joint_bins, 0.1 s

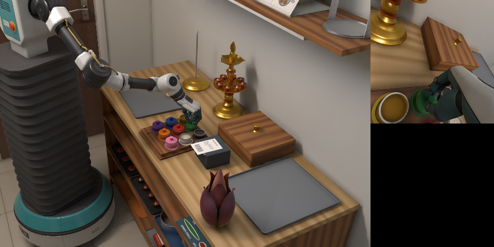R joints -12 55 74 24 -46 62, 334 -679 860, 0 0 -100, 55 -84 0, 6, tips 14 34 124, 24 53 125, 6 57 125, -10 43 56, -22 41 51. Torso joints 447. Base. Camera -891 -1726 1924, 62 55 -56, 67 -74 2

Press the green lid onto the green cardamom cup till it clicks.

128 128 128 128 128 128 0 126 122 130 129 130 129 128 130 129 128 128 128 128 128 128 128 128 128 128
